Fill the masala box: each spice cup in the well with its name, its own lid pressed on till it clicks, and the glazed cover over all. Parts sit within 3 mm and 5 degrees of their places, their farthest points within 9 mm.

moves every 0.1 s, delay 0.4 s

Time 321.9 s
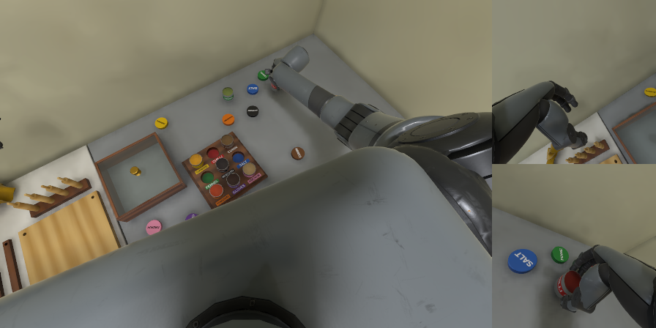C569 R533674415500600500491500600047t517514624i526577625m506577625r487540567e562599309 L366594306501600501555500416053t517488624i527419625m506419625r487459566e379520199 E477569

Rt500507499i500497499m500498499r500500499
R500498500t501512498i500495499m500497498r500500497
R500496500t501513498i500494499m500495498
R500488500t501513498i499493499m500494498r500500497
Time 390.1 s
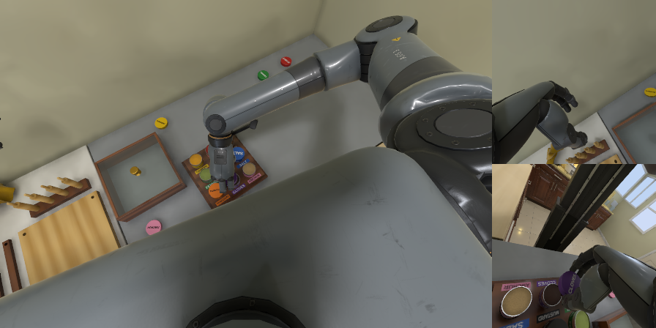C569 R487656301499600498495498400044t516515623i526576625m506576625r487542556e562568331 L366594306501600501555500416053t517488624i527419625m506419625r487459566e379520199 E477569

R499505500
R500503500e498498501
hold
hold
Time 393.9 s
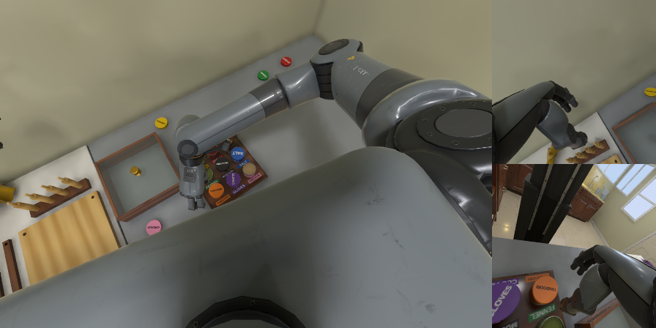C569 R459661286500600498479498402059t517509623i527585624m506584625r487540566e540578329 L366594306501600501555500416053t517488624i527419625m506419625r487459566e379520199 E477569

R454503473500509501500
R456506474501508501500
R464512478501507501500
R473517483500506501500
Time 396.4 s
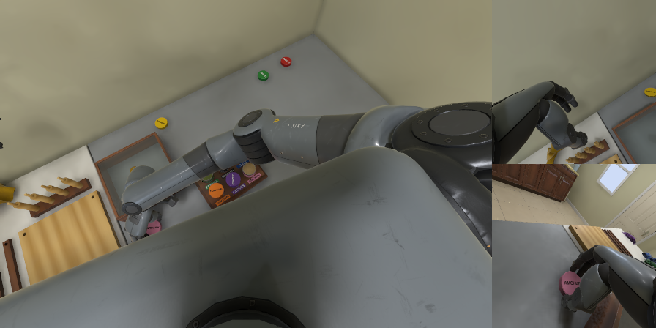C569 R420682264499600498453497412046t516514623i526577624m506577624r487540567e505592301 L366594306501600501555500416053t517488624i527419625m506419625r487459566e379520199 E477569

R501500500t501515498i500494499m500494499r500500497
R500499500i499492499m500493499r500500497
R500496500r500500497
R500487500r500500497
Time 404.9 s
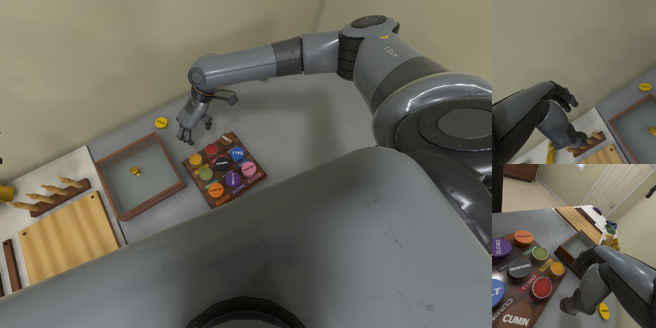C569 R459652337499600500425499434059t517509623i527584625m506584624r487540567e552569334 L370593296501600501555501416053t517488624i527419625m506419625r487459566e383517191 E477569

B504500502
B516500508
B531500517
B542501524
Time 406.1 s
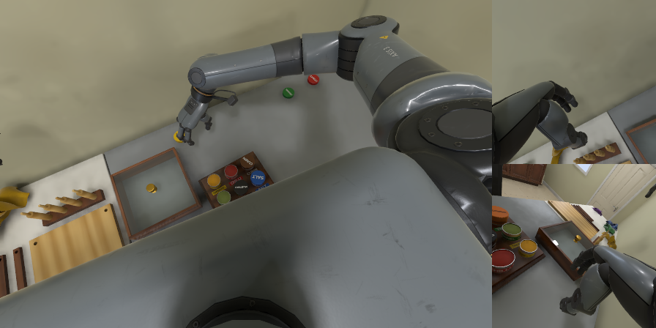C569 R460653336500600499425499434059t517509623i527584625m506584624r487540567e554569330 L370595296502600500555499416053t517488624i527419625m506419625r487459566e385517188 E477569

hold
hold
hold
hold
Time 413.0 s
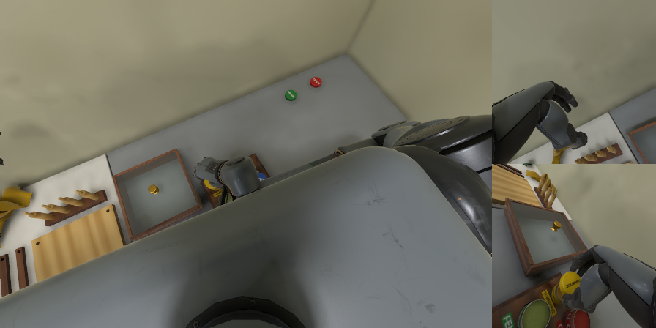C569 R471660297499600501414498551044t517516623i526576624m506578624r486543557e580599299 L370594296501600501555500416053t517488624i527419625m506419625r487459566e384517191 E477569

R505512506t502534491i499483497m500484496
R504513505t503536490i499482496m500483495
R501511502t504536489i499481496m500482495r500500499
R500509500m500481495
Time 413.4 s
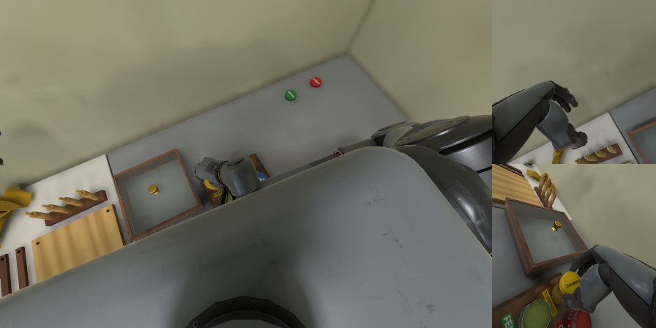C569 R471662298499600501414498551044t517517623i526576624m506578624r486543557e580599298 L370594296501600501555500416053t517488624i527419625m506419625r487459566e384517191 E477569

R500508500
R500508500
R500508500
R500507500
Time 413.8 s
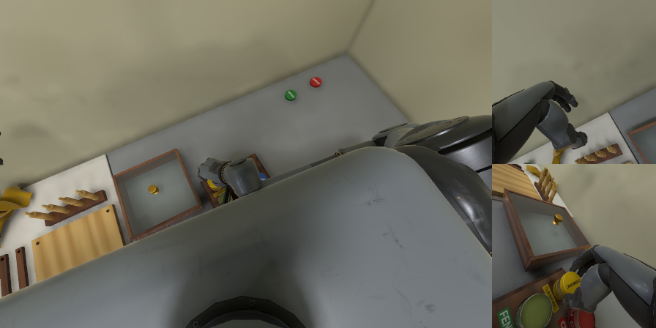C569 R472667299499600501414499551042t515518623i526576624m506578624r486543557e580599297 L370594296501600501555500416053t517488624i527419625m506419625r487459566e384517191 E477569

R501508500
R501510500
R501511501
R501511501
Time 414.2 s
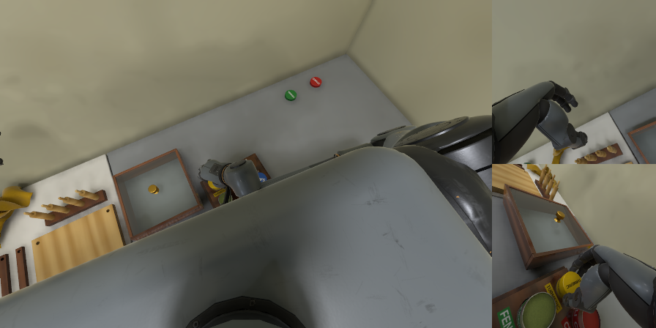C569 R472669299499600501414498551042t515517623i526575624m506577624r486543556e580600297 L370594296501600501555500416053t517488624i527419625m506419625r487459566e384517191 E477569

hold
hold
R502508500t502520496i499491498m500491498
R502505500t500501500i500500501m500500501e500499502
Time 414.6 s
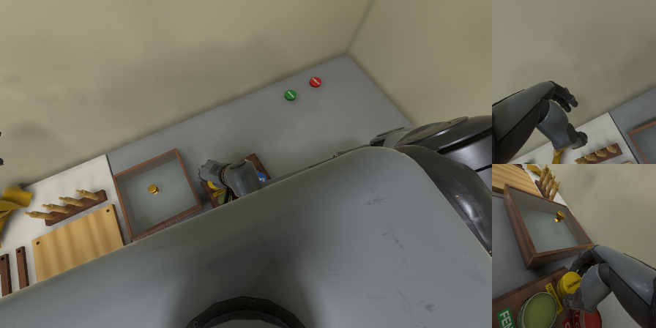C569 R471670300498600502414497551042t515516623i526574624m506576624r486543556e579601297 L370594297501600501555500416053t517488624i527419625m506419625r487459566e383517192 E477569

R502503501t500499500i500501500m500501500e500499503
R502501500t500499500i500502500m500501500e501499502
Rt500498500i500502500m500501500
R501497500t500499500i500501500m500501500
R503490503t501493500i501507500m500507500r500499503
R505483508500501501500i501507500m500509500r500498506
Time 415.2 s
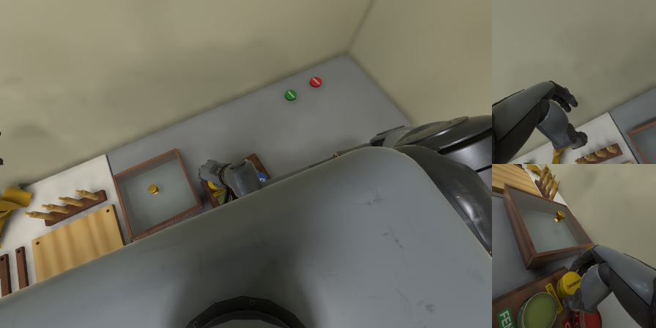C569 R472670299499600501414498551046t515514623i526576625m506578624r486543556e580600297 L370594296501600501555500416053t517488624i527419625m506419625r487459566e384517191 E477569

R512481520500504500500t502496500m500506500r500497507
R520483533500506500500i500502500m500501500r500499506
R526489541500508500500m500498500r500500505e521477509
R529495544500510500500e519477507
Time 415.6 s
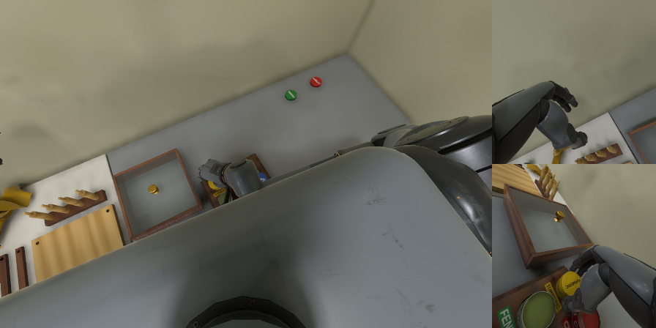C569 R473667300499600501414498551054t515511623i527581625m506582624r487542558e582598298 L370594296501600501555500416053t517488624i527419625m506419625r487459566e384517191 E477569

R530499546500512500500e517480504
R530500546500512500500
R529500545500513500500
R529500545500514500500
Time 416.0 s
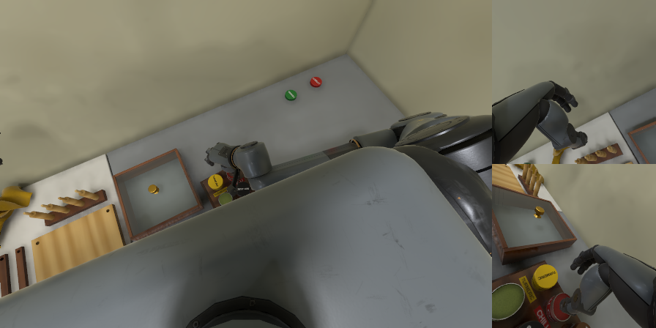C569 R482661315499600501420498560060t517508623i527584625m506585624r487540565e590589301 L370594296501600501555500416053t517488624i527419625m506419625r487459566e384517191 E477569

R530500545500514500500
R531500545501514500500e506488503
R531500545501515500500
R531500544500516500500
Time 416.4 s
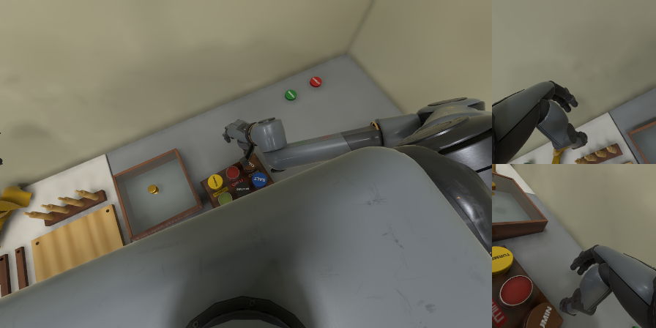C569 R493661332499600501431498572060t517508623i527584625m506585624r487540566e595583302 L370594296501600501555500416053t517488624i527419625m506419625r487459566e384517191 E477569

R533500542500516500500t500501500
R534500542501515500500
R535500541500515500500e501493504
R536500540500516500500e500493505
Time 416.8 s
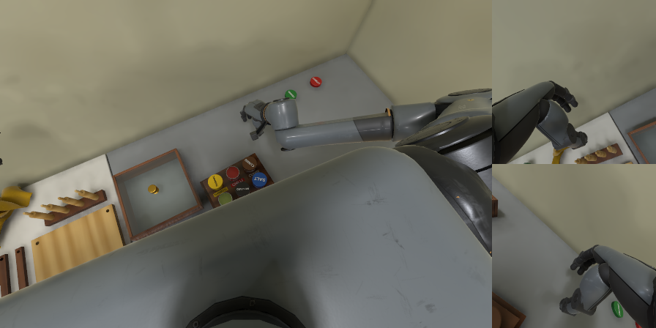C569 R508660354499600501450498587060t517508623i527584625m506585624r487540566e598577303 L370594296501600501555500416053t517488624i527419625m506419625r487459566e384517191 E477569

R537499539501516499500
R537500538500515499500
R539500536500515500500
R540500535501515500500
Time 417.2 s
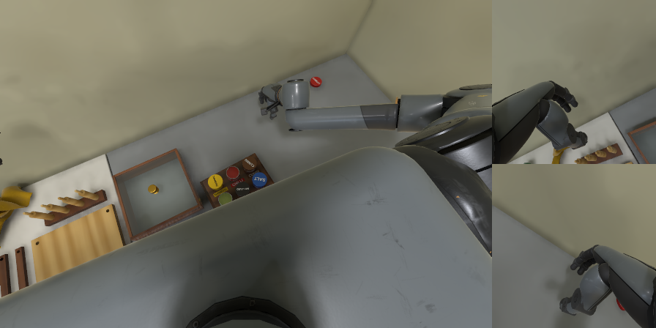C569 R523661373499600501472499596059t517509623i527584625m506585624r487540566e599575304 L370594296501600501555500416053t517488624i527419625m506419625r487459566e384517191 E477569

R541500534501514500500e497497506
R542499532500513500500
R543499532500513499500
R543500532500512499500
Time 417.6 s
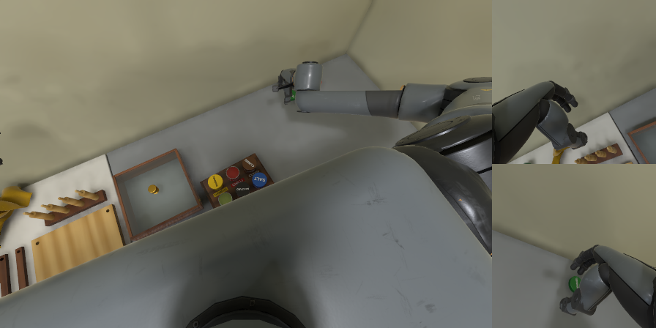C569 R540661389500600501495499600059t517509623i527584625m506585624r487540566e598574305 L370594296501600501555500416053t517488624i527419625m506419625r487459566e384517191 E477569

R543503530500511500500
R541505529500511500500
R534511525500509499500
R526516519501506499500
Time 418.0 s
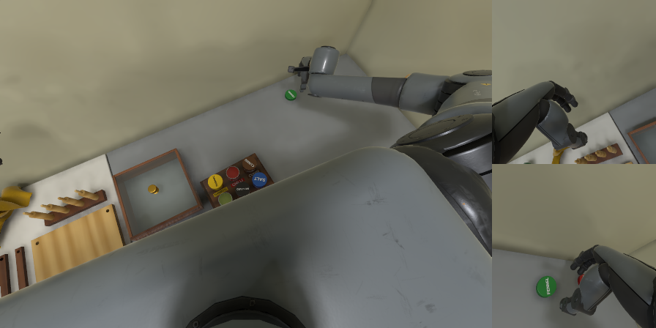C569 R559661404500600501515499599059t517509623i527584625m506585624r487540566e595574309 L370594296501600501555500416053t517488624i527419625m506419625r487459566e384517191 E477569

R515518511501504500500
R506517505
R501512501
R500507500
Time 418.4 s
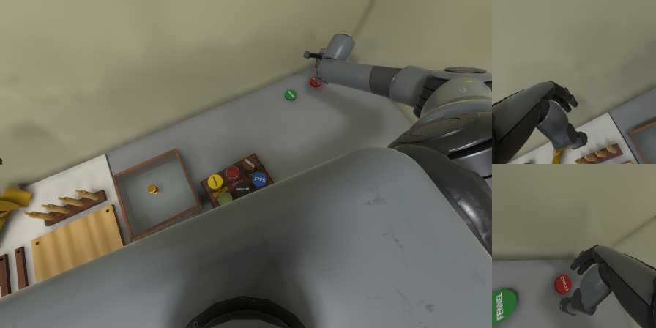C569 R575664416500600501529499596059t517509623i527584625m506585624r487540566e588578313 L370593296501600501555500416053t517488624i527419625m506419625r487459566e384517191 E477569

R500503500
R499502499
R500501500
hold
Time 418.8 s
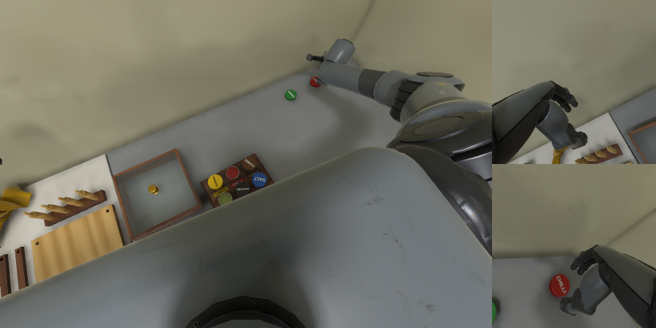C569 R579670418500600501532499595059t517509623i527584625m506585624r487540566e584581314 L370594296501600501555500416053t517488624i527419625m506419625r487459566e384517191 E477569

hold
hold
R498506503
R496513506
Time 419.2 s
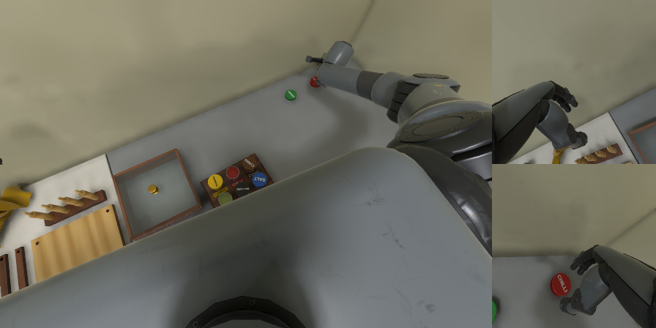C569 R579671418500600502532498595059t517509623i527584625m506585624r487540566e583582315 L370594296501600501555500416053t517488624i527419625m506419625r487459566e384517191 E477569

R496516505
R497515503500500499500t500504500i500497500m500497500
R499514501t500506500i500495500m500495500
R500511500
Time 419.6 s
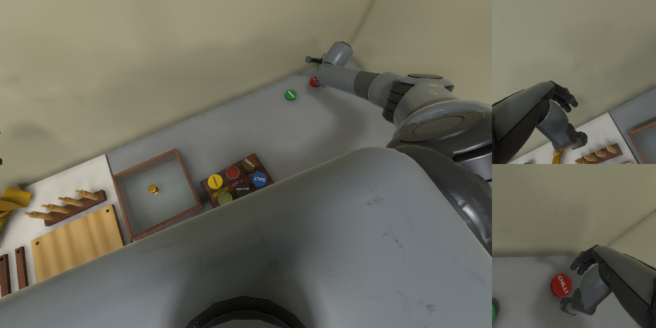C569 R578674419500600502532498595059t517509623i527584625m506585624r487540566e578584316 L370593296501600501555500416053t517488624i527419625m506419625r487459566e384517191 E477569

R500508500t500505500i500495500m500495500
R500505500t500504500i500495500m500495500
R500503500i500495500m500495500
Rt500500501i500499500m500500501
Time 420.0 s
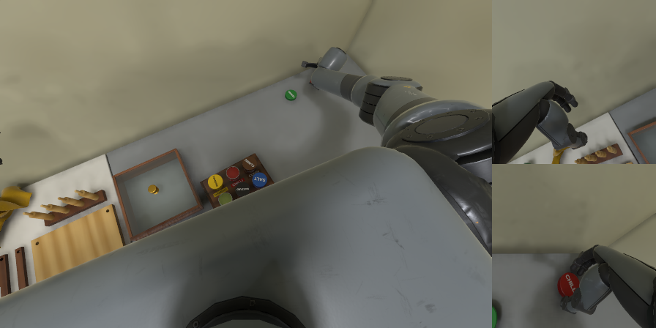C569 R577680420501600502532498595050t517514623i527580625m506581624r487540566e570587318 L370594296501600501555500416053t517488624i527419625m506419625r487459566e384517191 E477569

Rt501505500i500498500m500499500r500500499
Rt501511499i500496500m500496499r500500497
Rt501513498i500494499m500494498
R501501500r500500497
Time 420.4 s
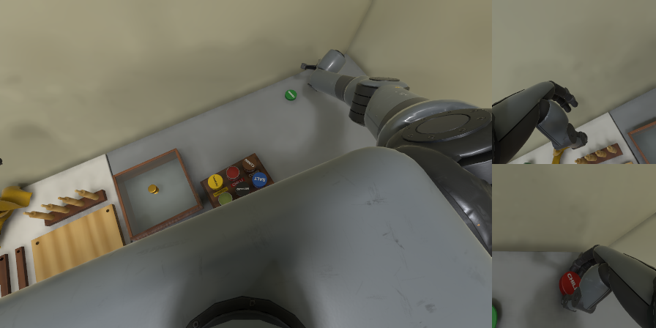C569 R577681421501600502532498595046t517515623i526577625m506578625r487540566e567588319 L370594296501600501555500416053t517488624i527419625m506419625r487459566e384517191 E477569

R501500500t501514498i499493499m500493499r500500497
R501499500
R501496500r500500497
R500488500
R500477500m500493498r500500497e530484497
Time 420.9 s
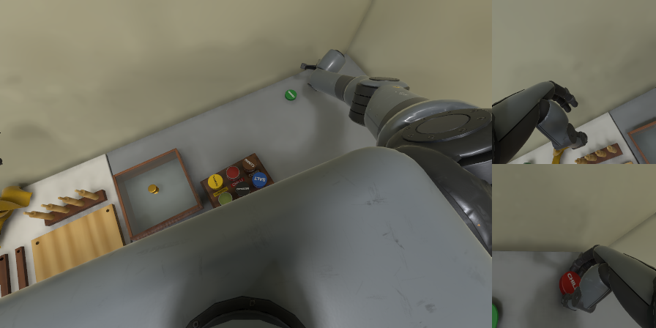C569 R577681420501600502532498595044t517517623i526577625m506577624r487540563e567588319 L370594296501600501555500416053t517488624i527419625m506419625r487459566e384517191 E477569

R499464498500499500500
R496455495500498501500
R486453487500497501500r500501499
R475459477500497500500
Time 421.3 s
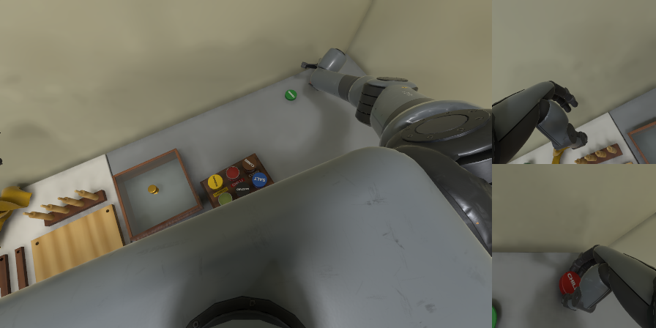C569 R577677420501600502532498595044t517517623i526577625m506577625r487540560e575585317 L370594296501600501555500416053t517488624i527419625m506419625r487459566e384517191 E477569

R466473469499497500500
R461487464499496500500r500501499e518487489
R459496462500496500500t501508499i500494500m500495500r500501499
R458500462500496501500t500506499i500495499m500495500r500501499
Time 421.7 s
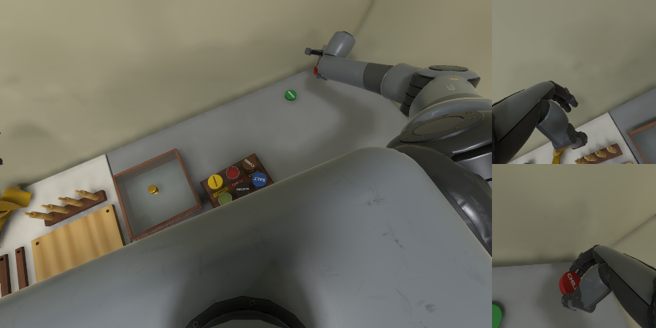C569 R573659416501600502529498596044t517516623i526577625m506577624r487541558e592573312 L370594296501600501555500416053t517488624i527419625m506419625r487459566e383517191 E477569

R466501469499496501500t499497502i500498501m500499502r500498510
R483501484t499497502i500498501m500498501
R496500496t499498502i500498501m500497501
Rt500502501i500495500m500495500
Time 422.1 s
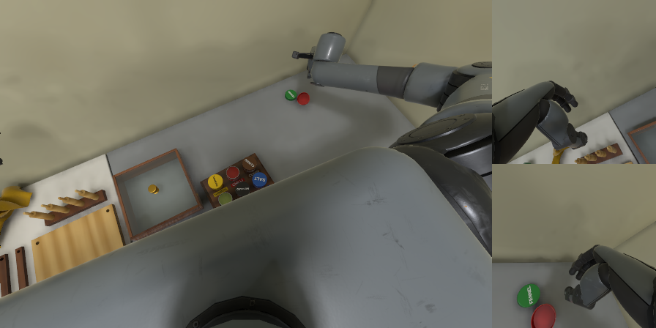C569 R556653400501600503524497597021t518531622i525568624m506569623r487542557e599571307 L370594296501600501555500416053t517488624i527419625m506419625r487459566e384517191 E477569

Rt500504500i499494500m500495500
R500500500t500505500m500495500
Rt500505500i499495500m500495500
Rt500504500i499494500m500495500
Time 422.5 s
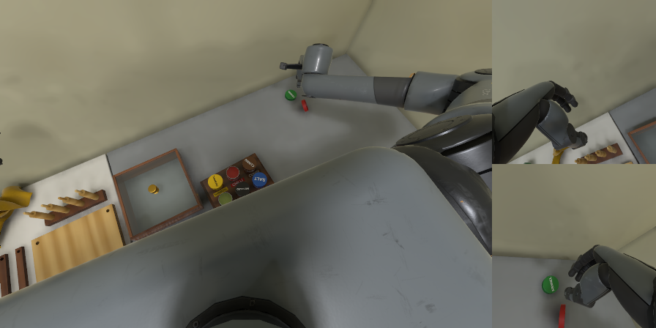C569 R549653394501600502521498598020t517529624i525565625m506566624r487540567e599571306 L370594296501600501555500416053t517488624i527419625m506419625r487459566e384517191 E477569

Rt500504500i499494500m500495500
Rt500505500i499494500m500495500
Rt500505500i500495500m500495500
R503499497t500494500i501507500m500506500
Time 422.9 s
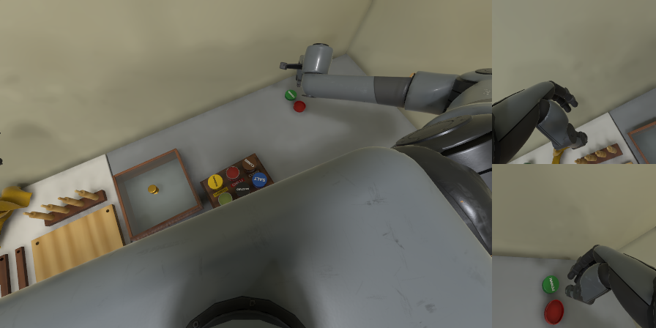C569 R549653394500600502521498598008t517535624i525559625m506560624r487540567e599571306 L370594296501600501555500416053t517488624i527419625m506419625r487459566e384517191 E477569

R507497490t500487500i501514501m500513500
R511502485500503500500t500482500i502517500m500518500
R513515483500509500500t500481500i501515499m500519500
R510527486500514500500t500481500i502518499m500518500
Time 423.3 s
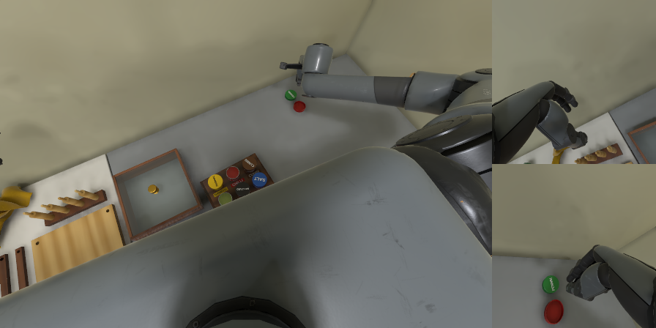C569 R549653394500600502521498598000t517539624i524553625m506554625r487540567e599571306 L370594296501600501555500416053t517488624i527419625m506419625r487459566e384517191 E477569

R505534492500516500500i501515500m500513500
R502532497500514500500i501511500
R500524499500508500500
R500516499
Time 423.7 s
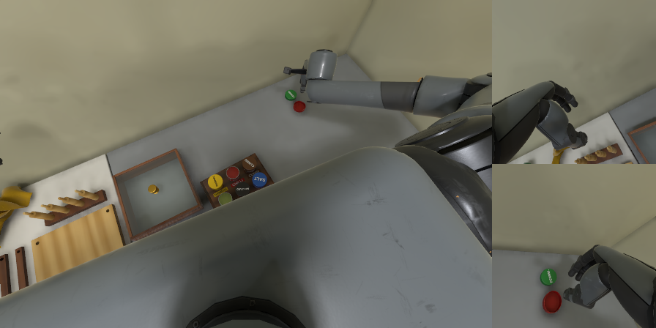C569 R554657388501600501530498595036t517520624i526571625m506574625r487540567e601573303 L370594296501600501555500416053t517488624i527419625m506419625r487459566e384517191 E477569

R500510499
R501505499
R500502500
hold
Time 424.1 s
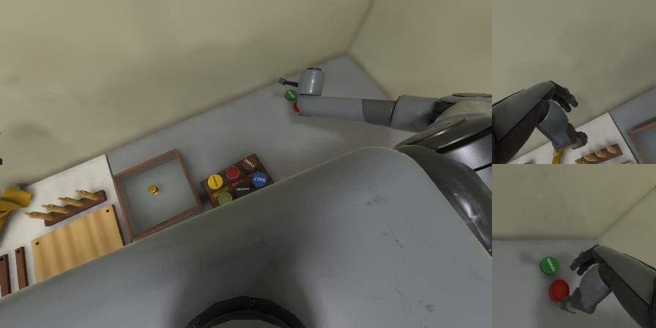C569 R555669386501600501545498589058t517510624i527585625m506584625r487540567e596582301 L370594296501600501555500416053t517488624i527419625m506419625r487459566e384517191 E477569

hold
R500500500
hold
hold
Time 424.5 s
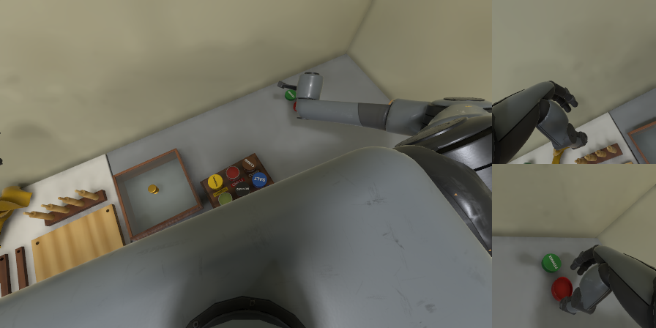C569 R555672386501600502545498589059t517509624i527585625m506584625r487540567e595583302 L370594296501600501555500416053t517488624i527419625m506419625r487459566e384517191 E477569

hold
R500511500e495504503
R500522500t500503500i500498500m500497500e490509503
R500521500t500505500i500496500m500495500
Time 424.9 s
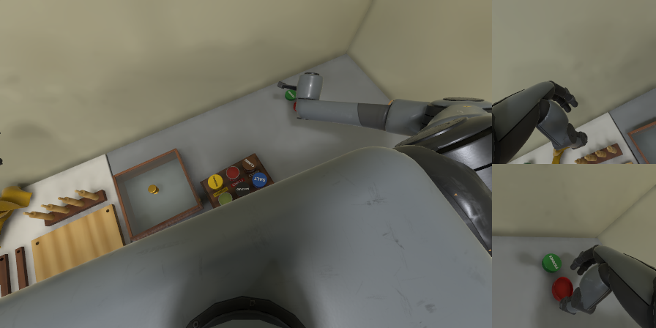C569 R555672386501600502545498589059t517509624i527585625m506584625r487540567e595583302 L370594296501600501555500416053t517488624i527419625m506419625r487459566e384517191 E477569

R500514500m500495500
R500508500t500504500i500496500m500495500
R500505500t500504500i500495500m500495500
Ri500495500m500495500
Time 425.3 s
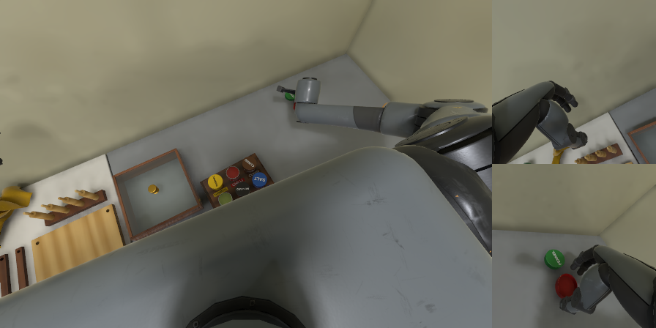C569 R555678386501600501545499589057t517510624i527584625m506583625r487540567e593585302 L370594296501600501555500416053t517488624i527419625m506419625r487459566e384517191 E477569

Rt500499500i500495500m500501500
Rt500501500i500499500m500499500
Rt500507499i500497499m500497499r500500498
Rt501513498i500496499m500494498r500500497 Lt500497500i500503500m500503500
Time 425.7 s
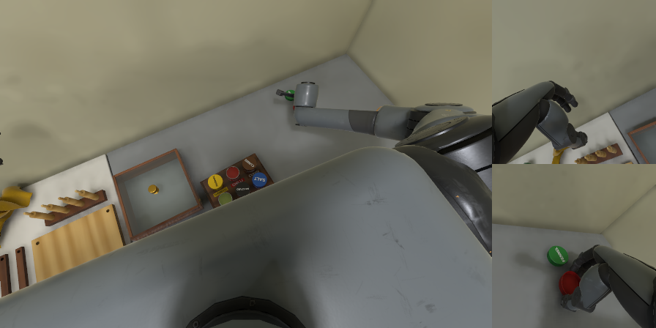C569 R555681387500600502545498589047t517514624i526578625m506577625r487540567e591587302 L370594296501600501555500416053t517488624i527419625m506419625r487459566e384517191 E477569

R500499500t501515498i500494499m500493498 Lt500492500i499508500m500509500
R500498500i499493499r500500497 Lt500499500i500501500m500502500
R500497500m500493499r500500497 Lt501495500i500502500m500502500r500500499
R500495500 Lt500499500i500502500m500502500r500500501
R500488500r500500497 Lt500496500i500505500m500505500
R500479500 L502500500t500496500i500505500m500505500r500500501
